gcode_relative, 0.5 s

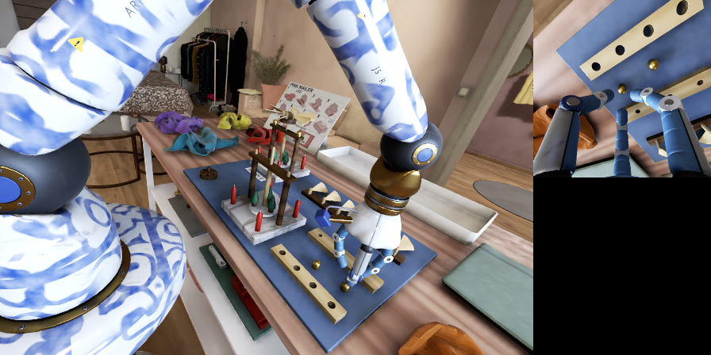R 482 -178 68, 0 1 -100, 86 50 0, 28, tips 0 -22 147, 19 11 147, -19 11 147. Base. Camera 129 -324 408, 54 70 -47, 82 -55 14

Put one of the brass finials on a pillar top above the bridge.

G91 G1 X0.2 Y0.8 Z-36.1 A0.0 B0.0 C0.5 S28.1
